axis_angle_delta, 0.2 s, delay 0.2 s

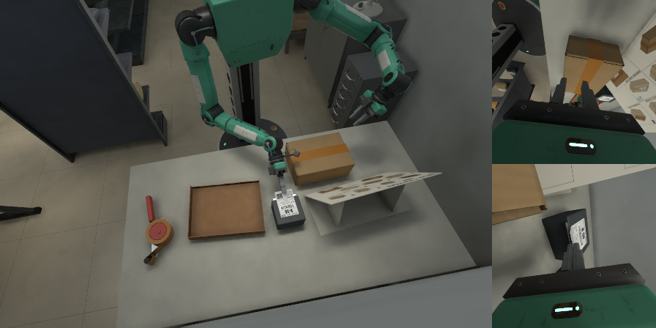R 674 -89 92, 88 -13 -45, 45 -7 89, 0. L 531 306 219, -7 -50 -86, 99 -15 0, 30. Base. Camera 1057 -328 1066, -50 12 -86, 34 94 -7

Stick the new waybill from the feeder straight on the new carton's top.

right position: -0.4 0.1 1.6; rotation: -0.03 1.00 0.00 0.8; gripper: 0.0
left position: 0.0 0.0 0.0
base: 0.0 0.0 0.0
